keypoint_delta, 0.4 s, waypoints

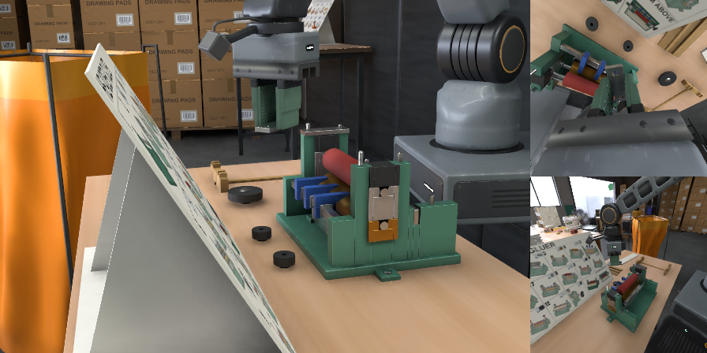R 11 128 789, 0 100 0, -83 0 55, 21. Base. Camera 297, -1 25 97, 100 3 0

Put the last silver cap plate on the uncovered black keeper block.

R582481431480500495524500505 B500500500
